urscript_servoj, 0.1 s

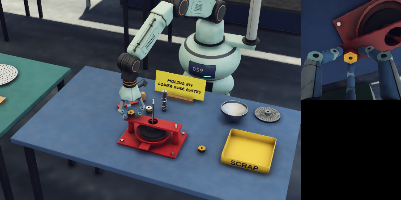R joints 15 56 60 1 59 -52, 624 -172 900, -1 0 -100, 81 59 -1, 41, tips 0 -29 146, 25 14 147, -25 14 146. Torso joints 308. Base. Camera 2041 475 2047, -77 -30 -57, -36 93 0
servoj([0.2627, 0.9849, 1.0479, 0.0227, 1.0230, -0.9077])
rq_move(181)
set_thumb([0.000, -0.029, 0.146])
set_index([0.025, 0.014, 0.147])
set_middle([-0.025, 0.014, 0.146])
set_torso([0.308])
set_base([0.000, 0.000, 0.0000])

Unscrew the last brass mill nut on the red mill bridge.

servoj([0.2640, 0.9862, 1.0448, 0.0268, 1.0265, -0.4370])
rq_move(177)
set_middle([-0.025, 0.015, 0.147])
